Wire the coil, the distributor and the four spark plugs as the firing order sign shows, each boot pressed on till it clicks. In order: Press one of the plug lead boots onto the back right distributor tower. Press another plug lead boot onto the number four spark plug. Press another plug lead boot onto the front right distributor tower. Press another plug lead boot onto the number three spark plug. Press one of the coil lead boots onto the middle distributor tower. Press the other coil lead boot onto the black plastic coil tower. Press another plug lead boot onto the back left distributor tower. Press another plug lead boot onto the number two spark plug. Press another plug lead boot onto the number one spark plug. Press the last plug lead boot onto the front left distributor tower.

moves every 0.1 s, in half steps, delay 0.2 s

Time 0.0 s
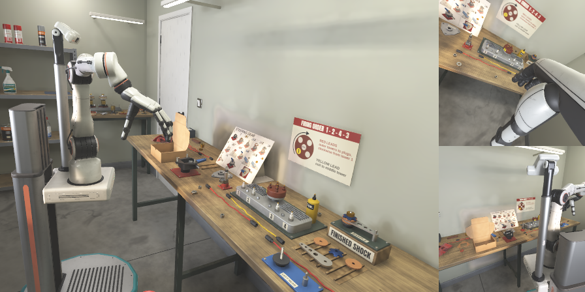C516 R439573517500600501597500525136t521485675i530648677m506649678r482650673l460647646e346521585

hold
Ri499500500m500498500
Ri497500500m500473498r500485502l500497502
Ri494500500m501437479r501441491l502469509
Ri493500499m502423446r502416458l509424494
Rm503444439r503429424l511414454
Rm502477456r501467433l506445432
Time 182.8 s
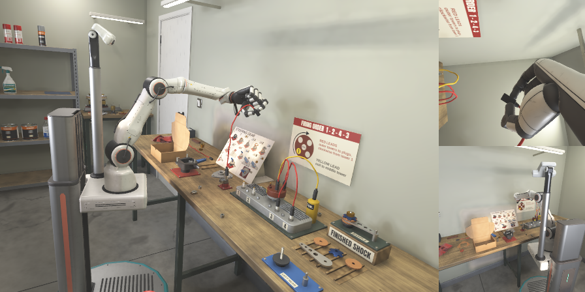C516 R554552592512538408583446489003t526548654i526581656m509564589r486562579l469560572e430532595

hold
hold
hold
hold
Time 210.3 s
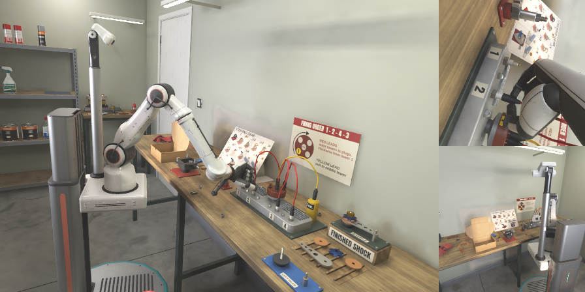C516 R565647583590544503498498600006t522547653i525586657m509564589r486561580l469559572e443537561

Rt501495501m499498512r500498509l500499506
Rt501499501i499502500m499500509r500499505l500499503
Rt501500501i500499500m500500506r500500504l500500502
Ri500498500m500500504r500500503l501500502
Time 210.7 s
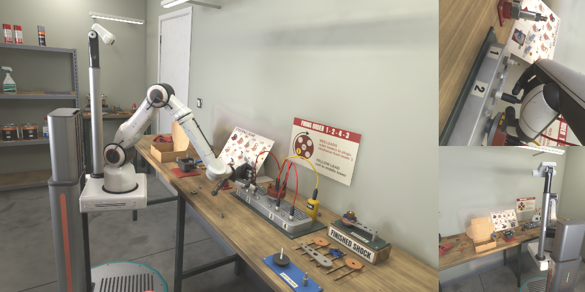C516 R565647583590544503498498600017t523540654i524595656m509562601r486557588l469557579e443537561

Rr500500503l501500502
Rr500500503l501500502
Rr500500503l500500502
Rr500500503l500500502
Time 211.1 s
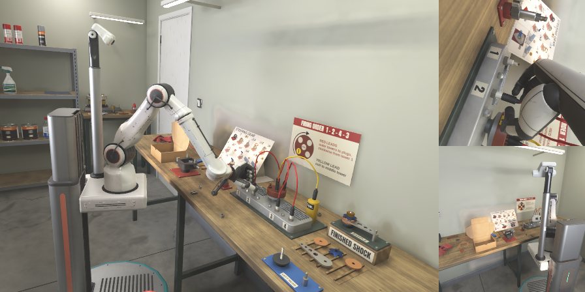C516 R565647583590544503498498600016t524540655i524594656m509561605r486557591l469557581e443537561

Rl500499502
R494498501
R486496500l501499501
R478490498
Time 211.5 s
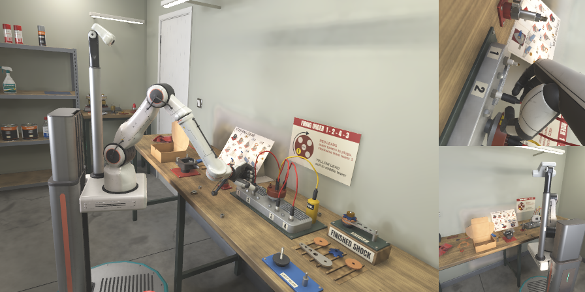C516 R565647583590544503498498600016t524540655i524594656m509561605r486557594l469556584e443537561

R468480499502504502500
R462468500503510506500
R464454500503516508500
R468440501505522512500
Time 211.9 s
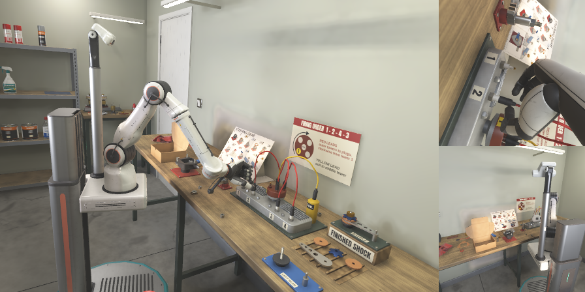C516 R558643583589546500502496600016t524540655i524594656m509561605r486557594l470555584e436533562

R472428503507526513500
R474422503509530513500
R476422503511530513500
R476424503513530511500
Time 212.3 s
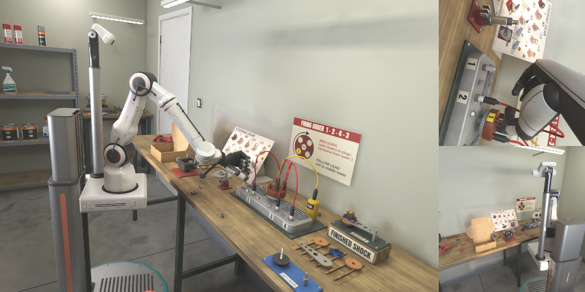C516 R552629582583554486521492597016t524540655i524594656m509561605r486557594l470555584e418524568

R478426502513530509500
R480428502515530506500
R480432504517528506500
R486446516517526508500
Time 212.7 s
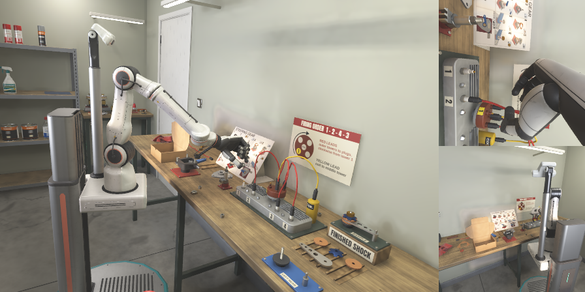C516 R547614582575561474544484589016t524540655i524594656m509561605r486557594l470555584e400521571

R495458529517524508500
R505472546517522512500
R513486561520522514500
R517494569520522514500
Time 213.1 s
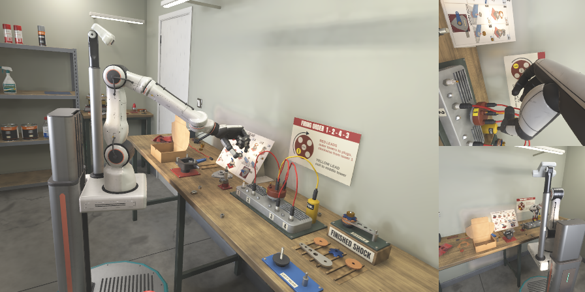C516 R545605588564571470561477576016t524540655i524594656m509561605r486557594l470555584e393521571

R518498573520522516500
R518496571522522516500
R516496573522522514500
R515496569519524512500
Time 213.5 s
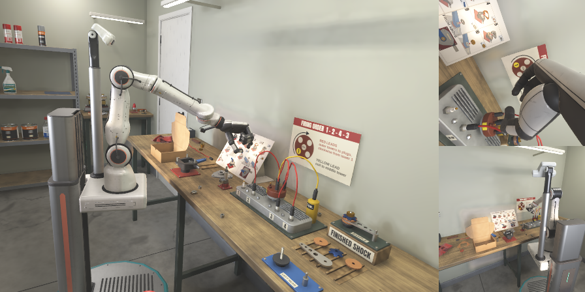C516 R549606604549582472576475560016t524540655i524594656m509561605r486557594l470555584e401521573

R517496567519526512500
R517498565519526510500
R517498565519526510500
R518502558517526510500
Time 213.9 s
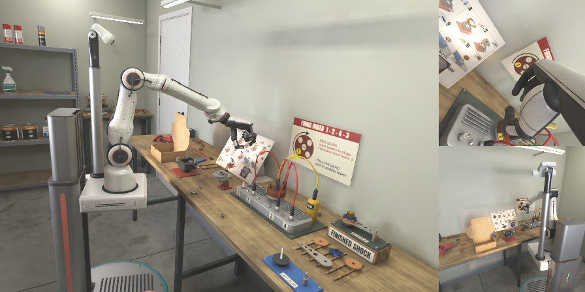C516 R552606620535590476589476539016t524540655i524594656m509561605r486557594l470555584e410523578

R522506552517526508500
R525512544515526508500
R528514537515528506500
R530518535515528506500
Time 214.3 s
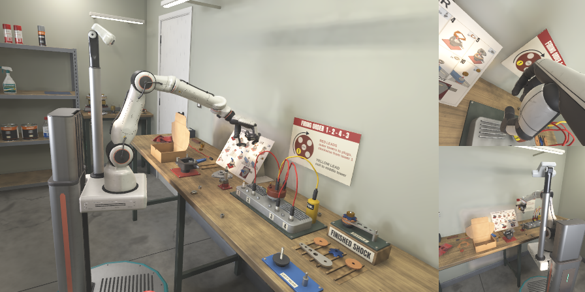C516 R556608632524595482596479517016t524540655i524594656m509561605r486557594l470555584e421527586

R532520535515528506500
R532520535515530506500
R532520533515530504500
R529518531514528502500
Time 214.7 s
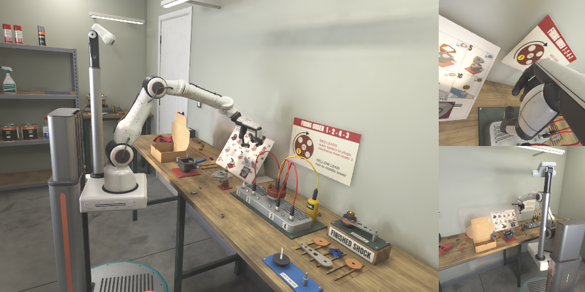C516 R563613640515598489599485493016t524540655i524594656m509561605r486557594l470555584e433533594

R527516529512526503500
R521512524510522503500
R514508515506514501500
R507502507504508500500
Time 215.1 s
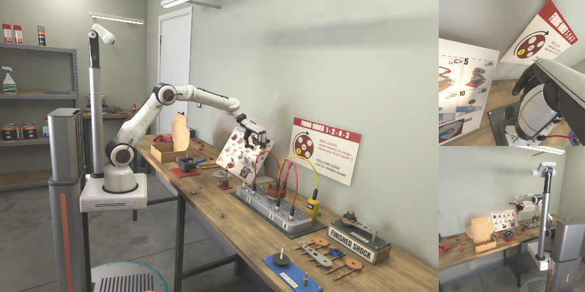C516 R569617647510599495595489472016t524540655i524594656m509561605r486557594l470555584e442541601

hold
R498498498
hold
hold
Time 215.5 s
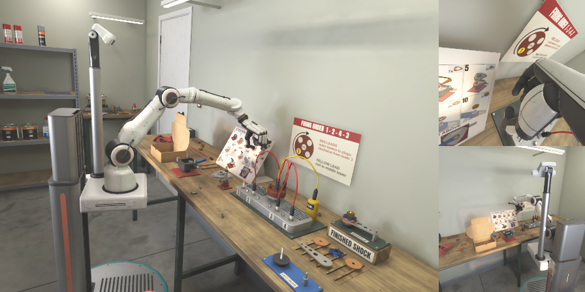C516 R570618649510599497594490468016t524540655i524594656m509561605r486557594l470555584e444543602

hold
hold
R500498496
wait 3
B500501500
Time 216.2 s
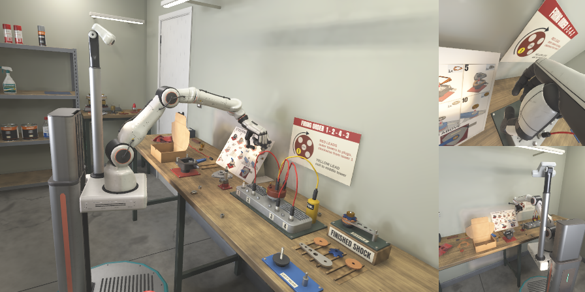C516 R570618648510599497594490468016t524540655i524594656m509561605r486557594l470555584e444543602

B498505500
B496510500
B494515500
B492520500
R498498498 B490526500
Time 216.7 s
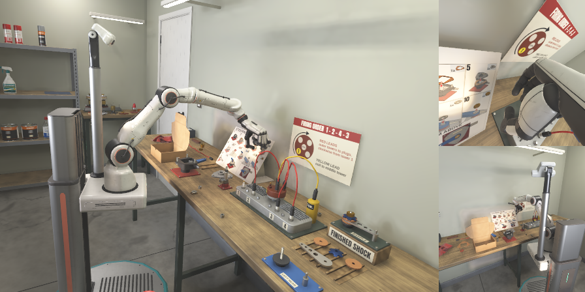C516 R569618651510599497594490468016t524540655i524594656m509561605r486557594l470555584e441543605

B489530500
B487535500
B485539500
B483544500
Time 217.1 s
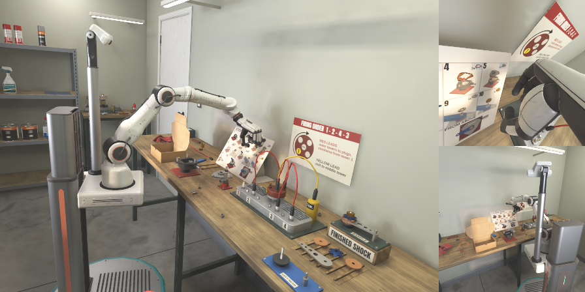C516 R561618661510599497594490468016t524540655i524594656m509561605r486557594l470555584e433543616

B482547500
B480550501
B479554501
B478557500
